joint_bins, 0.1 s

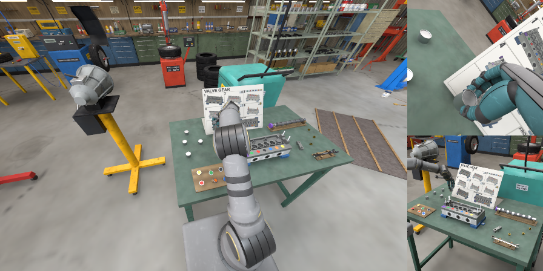R joints -8 37 -32 82 52 39 -54, 615 -91 112, 0 0 -100, 99 12 0, 22, tips 12 22 104, 20 57 106, 6 55 105. Torso joints 537. Base. Camera 19 139 653, 69 -18 -70, -24 -97 0

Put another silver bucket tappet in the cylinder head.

136 124 126 132 133 136 112 22 128 128 128 128 128 128 128 128 128 128 128 128 128
